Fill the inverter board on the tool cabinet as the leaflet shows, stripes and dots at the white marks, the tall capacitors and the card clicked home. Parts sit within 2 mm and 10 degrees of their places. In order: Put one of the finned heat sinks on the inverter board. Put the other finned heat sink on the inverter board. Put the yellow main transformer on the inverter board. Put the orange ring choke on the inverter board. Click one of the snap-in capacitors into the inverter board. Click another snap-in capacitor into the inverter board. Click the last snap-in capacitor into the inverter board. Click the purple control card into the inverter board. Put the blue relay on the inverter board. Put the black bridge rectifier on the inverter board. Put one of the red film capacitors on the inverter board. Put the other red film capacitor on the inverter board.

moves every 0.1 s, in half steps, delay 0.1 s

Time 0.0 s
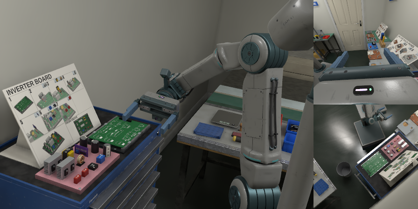C522 R502609483458522412409496542110e572548477

hold
R500494500
R500482500e500482500
R500470500e499468502
R500470500e498464504
R500480500e499478502
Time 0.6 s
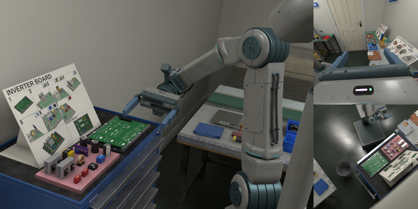C522 R502605483458522412409496542110e572545476

hold
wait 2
R500500500
hold
R497506510500506500500
R491518527497516501500
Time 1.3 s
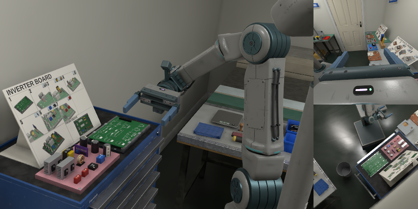C522 R502603483458522412409496542110e572542477

R485530544495524502500
R480540557495532502500
R478546563496538503500
R477548564499540502500
R478548567501538498500
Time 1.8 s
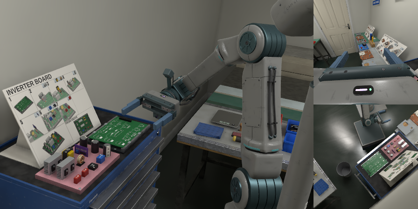C522 R497612494438518424422497562110e572544484

R478550567502538496500
R478550567503538495500
R480550566504538493500
R481548564505538489500
R482548563504536487500
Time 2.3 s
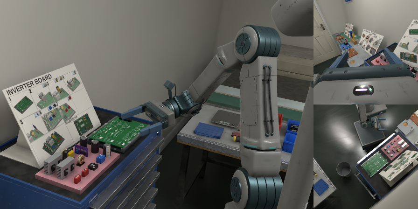C522 R492625512416522450448498585110e572547492

R483546561504536487500
R485546562505536485500
R488546561504534482500
R487546558504534479500
R487544558502532479500
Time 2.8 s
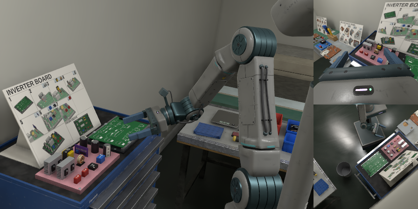C522 R488638529409536480478499598110e570548494

R488544555502532479500
R491542554501532476500
R492542552499530475500
R491540549497530474500
R492540547497528474500
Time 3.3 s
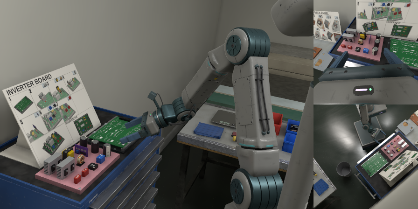C522 R485650544416555506506500600110e566549496

R493538546495528475500
R494538544493528474500
R495534538494524477500
R496524530495518482500
R500514518496512489500
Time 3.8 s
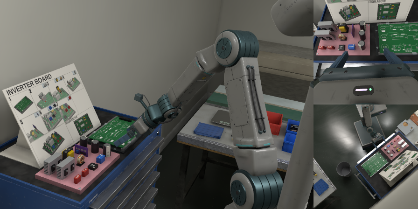C522 R483661556435573521531500595110e559552499

R501506507
hold
R500498500501500498500
hold
hold
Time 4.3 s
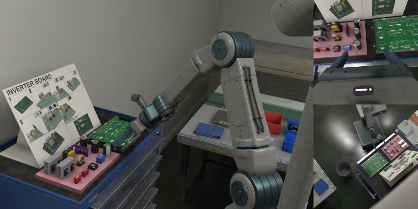C522 R483663558440577523536500593110e557553499

hold
R486492484496500494500
R469484464492498485500
R455488451489498477500e444494446
R452498445489500472500e436502448
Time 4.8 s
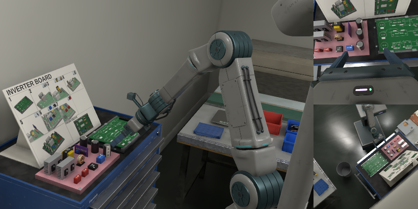C522 R480661555444580521535500594110e554552495

R444504441491502473472e434508449
R434504431492502476500e431512446
R424502424
R418498423501502503500
R421498429506502519500
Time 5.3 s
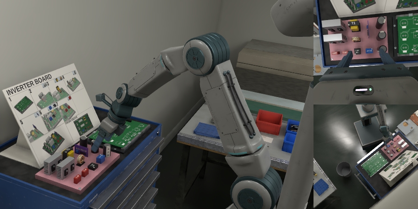C522 R463661538462591515536500593082e537554481

R426496438510500530500
R432496448513500533500
R442498455513500533500
R453504461513500529500e520512572
R466516474509502522500e507524571
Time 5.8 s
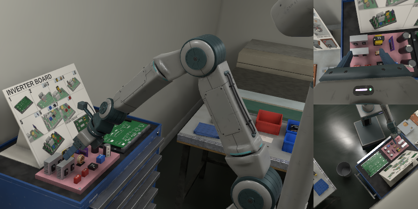C522 R444661522442578523536500593082e536554482

R475524483505500516500
R488516492
R498504499
hold
hold
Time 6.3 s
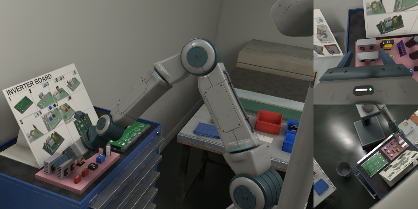C522 R438664518433569526536499593082e537559493

R499514506
R498530508
R496538507
R498536504502502501500
R500524500
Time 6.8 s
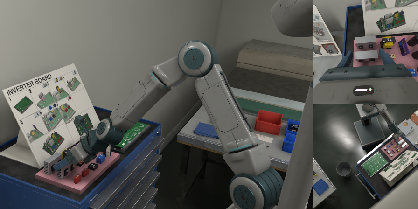C522 R438670519433569526536499593082e535562498

R501510498500500500500
hold
hold
R500500500500500500460
R500500500500500500460
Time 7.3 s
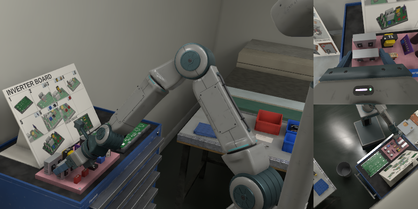C522 R438673519433569527536499593082e534564500

R500500500500500500460
R500500500500500500490
R500500500500500500490
R500500500500500500490
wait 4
R500472500
R501444503
R505426516
